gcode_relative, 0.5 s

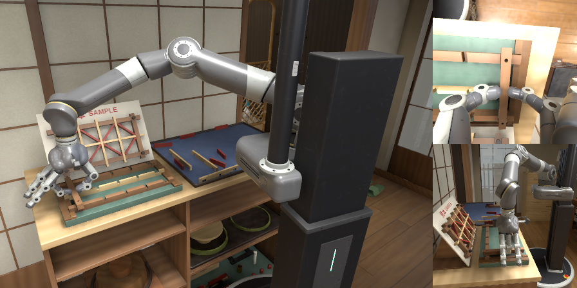R 320 666 861, -1 3 -100, -21 98 4, 10, tips 0 -18 159, 30 126 156, 0 15 161, -30 126 155. Base. Camera -650 575 1432, 84 -36 -41, -38 -93 3

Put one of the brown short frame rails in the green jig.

G91 G1 X0.3 Y0.0 Z-9.5 A0.0 B0.0 C0.0 S0.0
